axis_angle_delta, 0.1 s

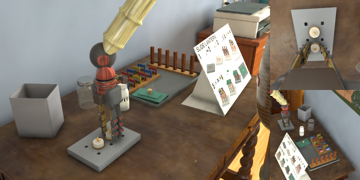R 686 275 51, -1 -1 -100, 93 -38 0, 46. Base. Camera 350 1041 629, 27 -85 -45, -96 -28 -3

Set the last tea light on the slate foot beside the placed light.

position: 0.1 0.0 3.4; rotation: 0.77 -0.63 0.03 0.1; gripper: 4.6
base: 0.0 0.0 0.0
